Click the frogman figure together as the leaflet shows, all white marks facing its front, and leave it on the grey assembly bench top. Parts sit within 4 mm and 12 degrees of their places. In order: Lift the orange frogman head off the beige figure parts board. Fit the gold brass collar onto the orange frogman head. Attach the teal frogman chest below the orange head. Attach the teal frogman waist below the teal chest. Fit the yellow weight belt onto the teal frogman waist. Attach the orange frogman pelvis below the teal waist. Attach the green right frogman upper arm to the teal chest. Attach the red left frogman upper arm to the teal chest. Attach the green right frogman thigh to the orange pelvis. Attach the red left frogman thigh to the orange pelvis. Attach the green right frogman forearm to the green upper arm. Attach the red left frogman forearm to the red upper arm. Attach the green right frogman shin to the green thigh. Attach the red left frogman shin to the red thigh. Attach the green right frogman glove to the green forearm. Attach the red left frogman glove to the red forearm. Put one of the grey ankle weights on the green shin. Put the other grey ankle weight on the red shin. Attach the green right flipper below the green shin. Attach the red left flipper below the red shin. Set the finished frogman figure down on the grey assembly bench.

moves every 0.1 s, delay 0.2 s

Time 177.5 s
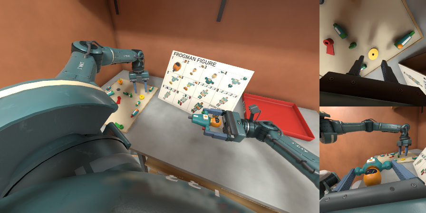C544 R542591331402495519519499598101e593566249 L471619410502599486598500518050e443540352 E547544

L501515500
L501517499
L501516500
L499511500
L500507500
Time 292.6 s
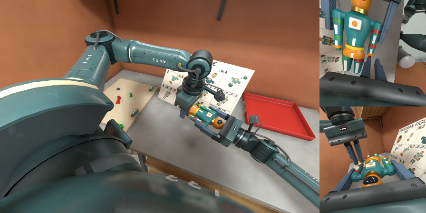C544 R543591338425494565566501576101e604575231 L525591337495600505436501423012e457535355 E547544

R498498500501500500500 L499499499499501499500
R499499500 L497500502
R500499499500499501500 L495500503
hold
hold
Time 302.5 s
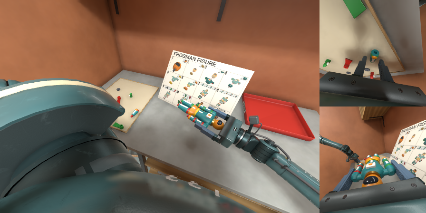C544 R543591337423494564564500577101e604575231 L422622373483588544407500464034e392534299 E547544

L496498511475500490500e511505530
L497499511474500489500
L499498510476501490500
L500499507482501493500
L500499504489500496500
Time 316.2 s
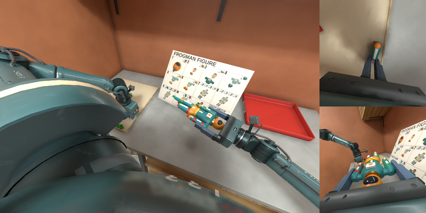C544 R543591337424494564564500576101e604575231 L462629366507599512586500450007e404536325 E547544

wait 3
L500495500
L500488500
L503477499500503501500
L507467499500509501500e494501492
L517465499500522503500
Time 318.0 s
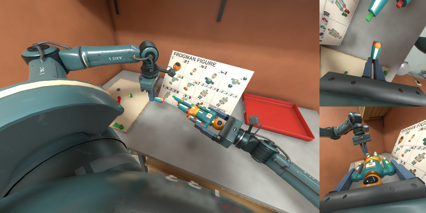C544 R543591337424494564564500576101e604575231 L492594365502600505471505404006e420539340 E547544

L523502492500513501500
L516505493500505500500
L510505496
L504503498
hold
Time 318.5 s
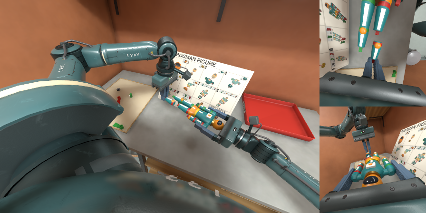C544 R543591337424494564564500577101e604575231 L507590361500600503436502423006e433540348 E547544

hold
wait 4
L502500500
Re501500500 L505500500e504496502
L505500500
L505499500
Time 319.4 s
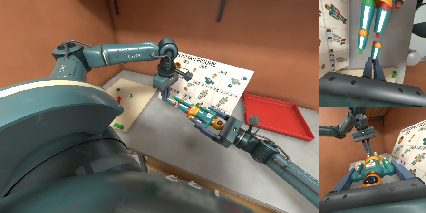C544 R543591337424494564564500577101e604575231 L508591361500600503436502423006e434541349 E547544

L504500498
L504500497
L504500496
L505500496
hold
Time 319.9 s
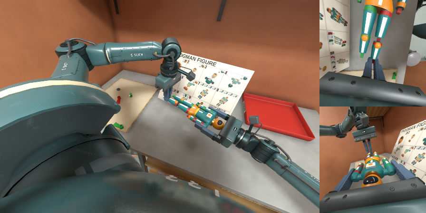C544 R543591337424494564564500577101e604574231 L510591360500600503436502423006e436539350 E547544

hold
hold
R497499503 L503500497499501499500
R495499505500501500500 L506500495
R492499507500502500500 L508501492498501498500
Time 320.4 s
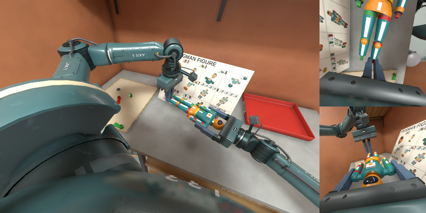C544 R543591337424494564564500576101e604574231 L511591359500600503436502423006e437539350 E547544

R488498509 L510501490497501497500
R486497511500502501500 L511500489496501496500
R485497511 L512500488
R485497510500503500500 L512500488
R485496509
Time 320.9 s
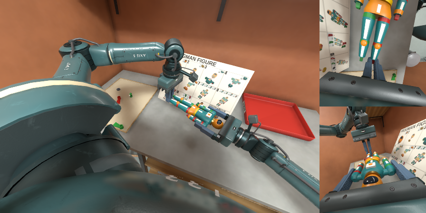C544 R543591338424494564564500577101e603575232 L512591359499600503437502422007e438540350 E547544

R488496506 L509499490497502496500
R492497503500502500500 L506499492498502497500
R495498501500501500500 L503499496499502498500
R498498500500500500500 L500499499499501499500
R499499499 L499499500
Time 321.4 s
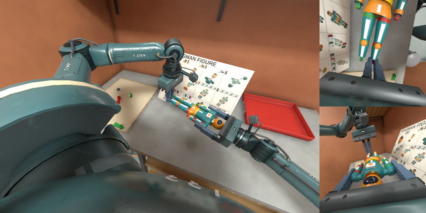C544 R543591338424494564564500577101e604575231 L512591359500600503436502423006e438540350 E547544

R500500499 L498499501
R501500499 L499500501500500500500
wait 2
L499499501
L499499501500500500513
hold
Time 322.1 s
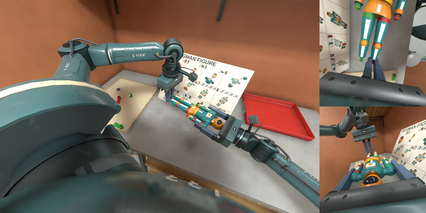C544 R542591337424494564564500576101e604575231 L512591359500600502436502424006e437540350 E547544

hold
hold
hold
L498497501
L496494503
L492488507500498500500
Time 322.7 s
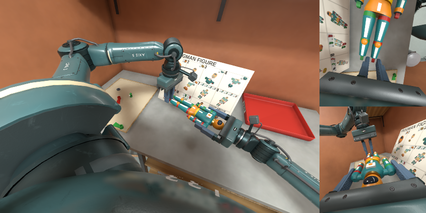C544 R542591337424494564564500576101e604574231 L511591359500600502436502424019e437540350 E547544

L487485511501493500500
L482490516501482501500
L477499520501470501500
L474508523502461501500
L472512525503456501500
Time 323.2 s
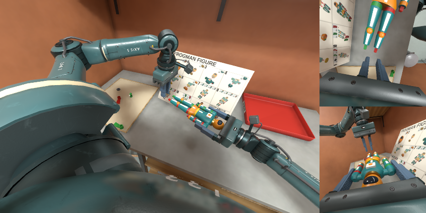C544 R543591337424494564564500576101e604574231 L507586363500600503441503419019e433538348 E547544

L472514525504454501500
L472514525504453500500
L472514526504452500500
L472514525505453499500
L472514525506453499500
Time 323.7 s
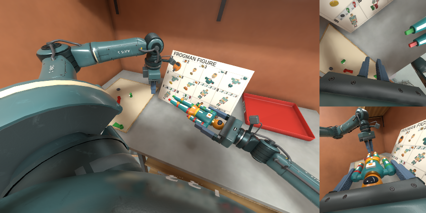C544 R543591337424494564564500576101e604574231 L493591376496600505513506401019e425539344 E547544

L472513525506453499500
L472513526506453499500
L472514526506453499500
L472514525507453498500
L472514525507453498500
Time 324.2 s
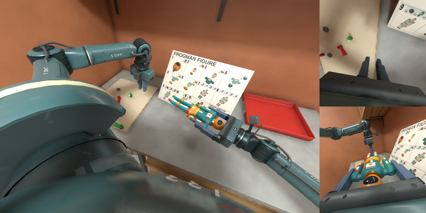C544 R543591337424494564564500576101e604574231 L476599391491599509589512456019e421540341 E547544

L472513525507454498500
L473514525508454497500
L474514524509456497500
L475516522508460498500
L483520516505471498500
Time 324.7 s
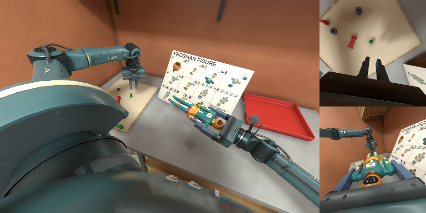C544 R543591337424494564564500576101e604574231 L461606404487598511592508540019e421541341 E547544

L490522509503482499500e506501505
L496518503502493500500
L499510501
L500506500500500500500
hold
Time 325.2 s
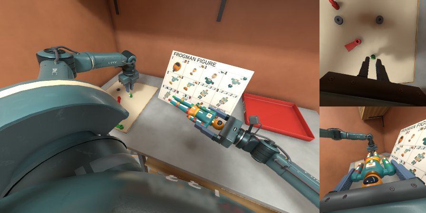C544 R543591337424494564564500576101e604575231 L453617411484598513564500577019e424543343 E547544

hold
hold
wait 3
L500502500501500500521
L500506500
L499512500
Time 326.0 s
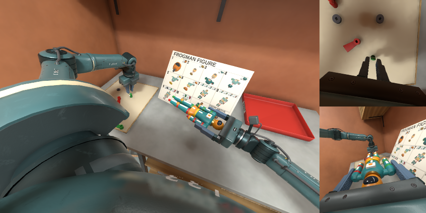C544 R543591337424494564564500576101e604575231 L453618411484598513564500577019e424543343 E547544

L500516500
L500517500
L500516499
L500512500
L500507500
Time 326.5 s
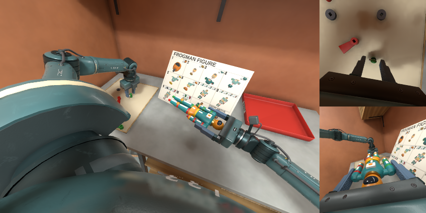C544 R543591337424494564564500576101e604575231 L453625411484598514564500577040e425544344 E547544

L500503500
hold
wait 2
L500499500500500500460
hold
hold
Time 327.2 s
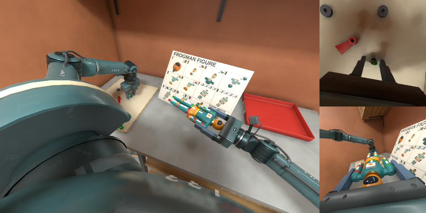C544 R543591337424494564564500576101e604575231 L453628411484598514564500577040e426545344 E547544

hold
hold
hold
hold
hold
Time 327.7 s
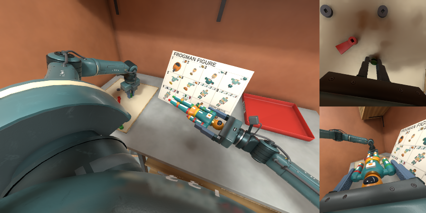C544 R543591337424494564564500576101e604575231 L453628411484598514564500577020e426545344 E547544

L500495500
L500489499
L504478498499498498500
L510471495496496496500
L523471487490490492500
L537475479485484488500
L549478474480479486500
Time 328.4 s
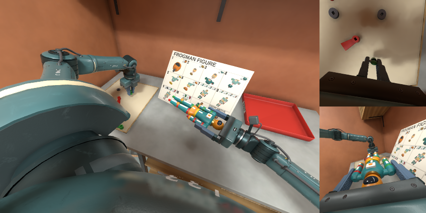C544 R543591337424494564564500576101e604575231 L455620410486598511562500579020e425543343 E547544

L554480471477477485500e520499512
L555480470475477486500e522499512
L554479470474477488500e522503511
L554479470471478490500
L554478470470479491500
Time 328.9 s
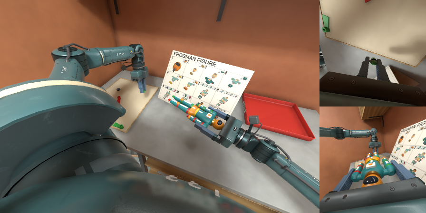C544 R542591337424494564564500576101e604574231 L480607397514596475531519593020e433543348 E547544

L554478471469481493500
L554477472468482494500
L552477472467484496500
L550477472466486497500
L545481470466488498500
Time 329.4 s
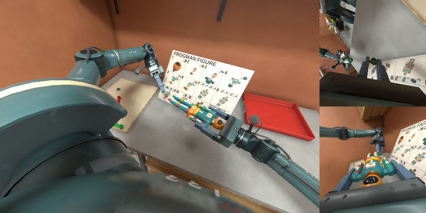C544 R543591337424494564564500576101e604574231 L509596382543567440504565576020e445547352 E547544

L539487468465490499500
L532492468467492499500
L527497469472495499500
L522503473482497500500
L517507479491498500500
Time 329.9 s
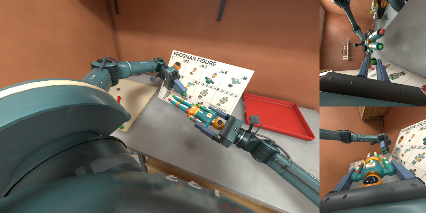C544 R543591337424494564564500576101e604574231 L531587365559521422496597523020e453556353 E547544

L511507486
L505505492
L502503497
hold
hold
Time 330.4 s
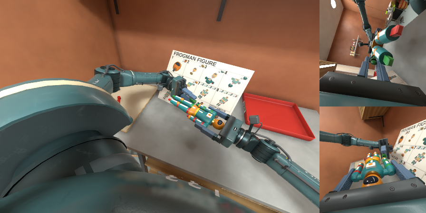C544 R543591337424494564564500576101e604574231 L540589355562506422496600504020e453560351 E547544

hold
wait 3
L500500498500501499500
L500500496
L501500495
L501500496500501500500
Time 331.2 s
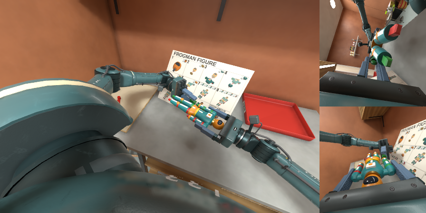C544 R543591337424494564564500576101e604574231 L540590355561506421497600505020e454560352 E547544

L502500496
L503501496
L504500495
L504500496
L503500498
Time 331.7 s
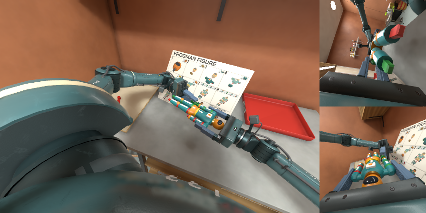C544 R543591337424494564564500576101e604574231 L540590353560506421497600505020e454561351 E547544

hold
hold
hold
R497499502501499501500 L503500496
R495499504501497501500 L507500493
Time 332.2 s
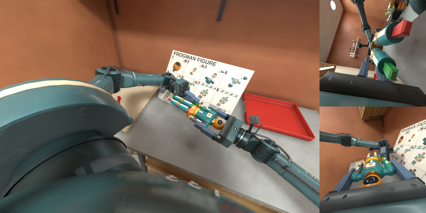C544 R543591337424494564564500576101e604574231 L542590352560506421497600505020e454561351 E547544

R491499505500496500500 L509501491499500500500
R487498507500495500500 L511500488499500499500
R484497508 L511500485
R482496507501494500500 L512499484
L512499484
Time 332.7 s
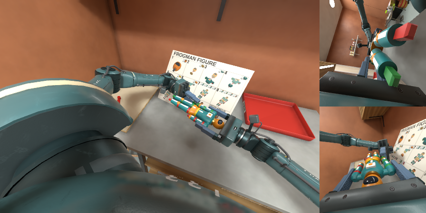C544 R543591338423494563564500577101e603574232 L543591352562506422496600505021e454561351 E547544

L511499485
R486496503500496501500 L508499488
R490496500500498501500 L505498491
R494497499500500501500 L502498495
R498498498500501500500 L499499499
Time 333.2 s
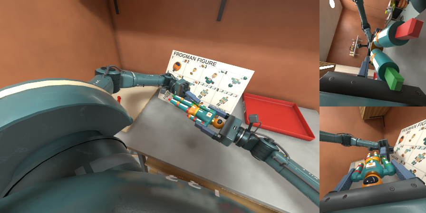C544 R543591338423494563563499577101e603574232 L543591351562506422497600505020e454561351 E547544

R500499498 L497499502500501500500
L497500503500500500500
L497500504
hold
hold
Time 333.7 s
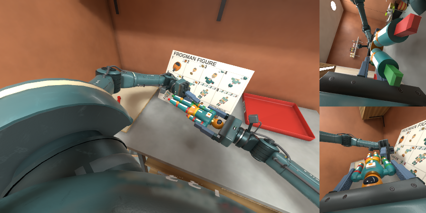C544 R542591338423494564564500577101e604574231 L542590351560505420497600504020e454561351 E547544

hold
L498500503500499500513
hold
hold
hold
R500500500 L499500502
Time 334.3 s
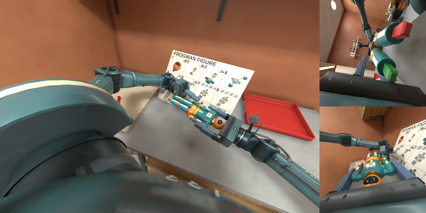C544 R543591337423494564564500577101e604574231 L542590352561505421497600504033e454561351 E547544

L497500504
L492499509
L486499517
L479499526501500500500
L471500532503501501500
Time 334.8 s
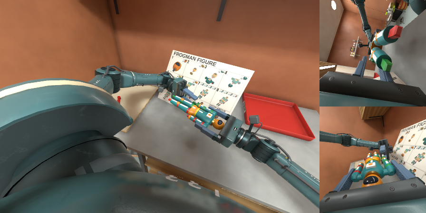C544 R543591337423494564564500577101e604575231 L539590355561505421497600504033e454561351 E547544

L463501537505501501500
L458503539506501502500
L461503534507500502500
L473503520506500501500
L483503509505501501500
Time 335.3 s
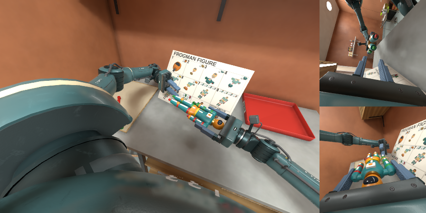C544 R543591337423494564564500577101e604575231 L521591373560512421495599512033e457560352 E547544

L486502506505501502500
L486502506504501502500
L486502506504500501500e498493501
L487503505504500501500e499489503
L486502505505501501500e500485503
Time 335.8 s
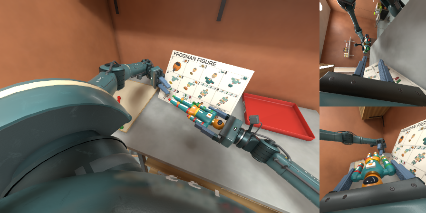C544 R543591337423494564564500577101e604575231 L511592379559521422492598520033e458558353 E547544

L480503507507501502500e499483503
L462506511514502504500e484480501
L443511513521503506500
L434513514524504508500
L433512514525505509500
